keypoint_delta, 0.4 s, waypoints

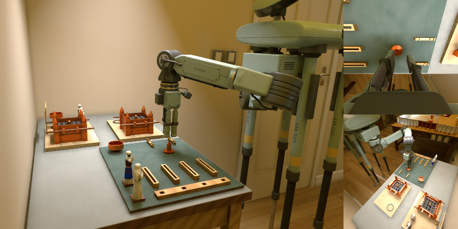R -3 294 910, 0 100 0, -41 0 91, 30. Base. Camera 383, 1 25 97, 100 -3 0

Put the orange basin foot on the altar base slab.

R504512490501500498501501498
